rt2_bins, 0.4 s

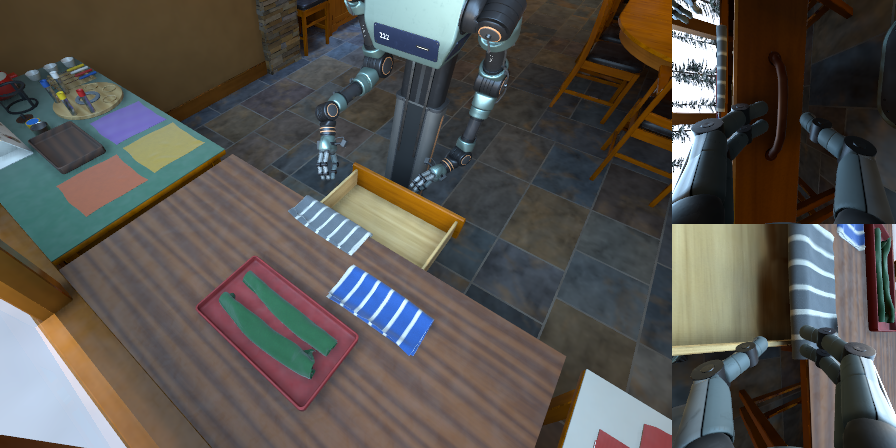R 390 -96 843, 52 44 -73, 81 0 58, 35, tips 0 -27 145, 12 25 146, -12 25 147. L 114 149 703, 83 -37 -41, -44 0 -90, 35, tips 0 27 145, 12 -25 146, -12 -25 146. Base. Camera 1106 500 1724, -49 -38 -78, -62 79 0

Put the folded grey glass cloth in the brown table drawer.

0 128 128 128 128 128 128 184 128 128 128 128 128 128 128 128 128 127 129 152 127 149 128 177 128 129 128 128 127 128 128 126 128 128 128 128
